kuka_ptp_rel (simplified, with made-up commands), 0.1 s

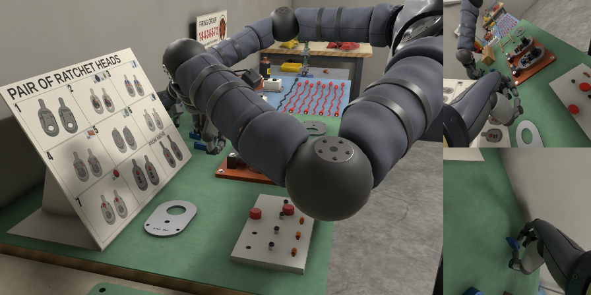R joints 90 15 -114 66 50 -64 53, 713 -154 7, 7 -49 -87, 99 14 0, 13, tips 17 27 106, 17 67 108, 7 43 74, -10 40 67, -22 39 59. L joints 51 62 -43 112 105 -81 -46, 430 223 103, -1 0 -100, 0 100 0, 0, tips 18 -38 106, 19 -56 108, 6 -43 74, -10 -40 66, -22 -39 60. Torso joints 687. Base. Camera 195 964 422, 27 -89 -37, -96 -29 0

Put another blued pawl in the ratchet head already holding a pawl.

R: PTP_REL {A1 -0.05, A2 -0.01, A3 0.00, A4 -0.06, A5 -0.02, A6 0.04, A7 -0.01}
R: GRIP(7.3)
R: SET_thumb({thumb_x 0.0, thumb_y 2.5, thumb_z 0.0})
R: SET_index({index_x 0.0, index_y -2.5, index_z 0.0})
L: GRIP(0.1)
